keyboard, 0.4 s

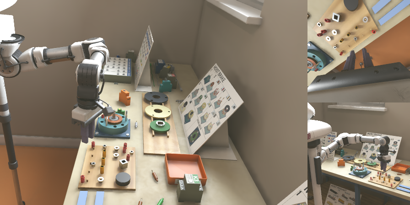R -162 549 781, -1 100 0, -36 0 -93, 22. Base. Camera 684, 5 45 89, 99 -11 0

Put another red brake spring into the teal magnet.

> a1 f48 s63 e2
